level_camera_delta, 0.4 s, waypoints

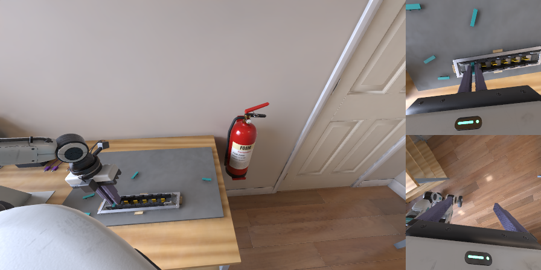R 463 266 -53, 0 100 0, 85 0 -52, 128. L -325 509 277, 6 100 0, 100 -6 7, 9. Base. Head 31 37. Camera 560, 0 60 80, 100 0 0

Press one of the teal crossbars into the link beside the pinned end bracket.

R500500500 L502504500500500506491 B500500500
